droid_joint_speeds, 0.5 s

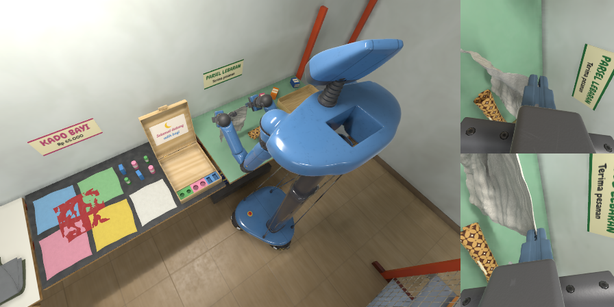R joints -37 16 127 -25 -105 -68, 517 -2 1230, 68 0 -73, 73 0 68, 2. L joints 14 8 138 23 -104 72, 519 241 1229, 67 -22 -70, 67 -22 71, 2. Torso joints 835. Base. Camera -315 749 2323, 43 -33 -84, -54 -84 5

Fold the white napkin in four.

[-0.03, -0.02, 0.06, -0.03, -0.03, 0.00, 1.00, 0.02, -0.03, 0.07, 0.02, -0.02, 0.00, 1.00, 0.000, -0.045, 0.000, -0.002]
